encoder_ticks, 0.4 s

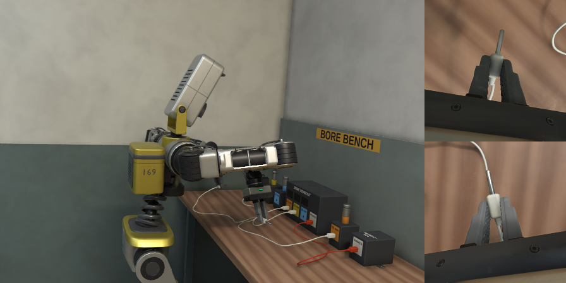R joints 100 16 -109 110 -92 95 -15, 374 -96 80, 12 -41 -91, -96 -29 1, 15. L joints 112 94 -120 126 -120 73 -114, 378 423 83, 37 20 -91, 47 -88 -1, 15. Torso joints 413. Base. Camera -291 -1436 560, 31 94 -13, 95 -31 6
3187,2227,802,3297,998,3133,1882,15,3317,3117,677,3487,688,2875,750,15,413,0,0,2048

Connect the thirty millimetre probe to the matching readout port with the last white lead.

3193,2187,796,3191,877,3020,1457,0,3275,2860,687,3401,739,2797,791,0,413,0,0,2048
